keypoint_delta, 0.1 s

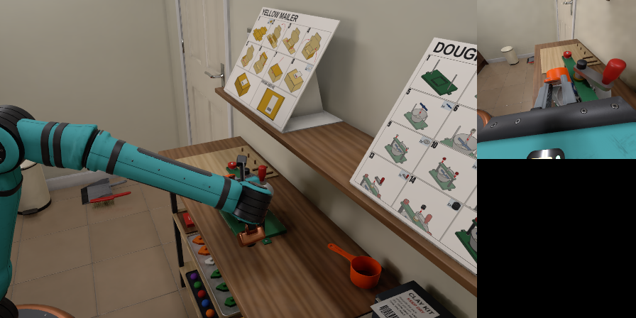R -34 557 956, -23 29 93, 95 -14 28, 18. Base. Camera 722, -1 45 89, 100 2 0

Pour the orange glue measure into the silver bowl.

R502507496517489508483494498 B500500500
